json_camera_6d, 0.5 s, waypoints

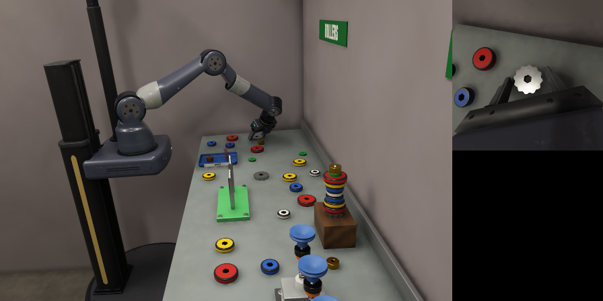R 150 -71 1722, -26 54 80, 86 -25 45, 70. Base. Camera 580, -9 -93 -36
{"arm": {"position": [0.150, -0.071, 1.722], "rotation": [-0.444, -0.804, 0.396, 0.857, -0.252, 0.449], "gripper": 0.070}, "base": [0.000, 0.000, 0.000]}

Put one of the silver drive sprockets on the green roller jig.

{"arm": {"position": [0.149, -0.081, 1.717], "rotation": [-0.444, -0.805, 0.393, 0.857, -0.253, 0.449], "gripper": 0.051}, "base": [0.000, 0.000, 0.000]}
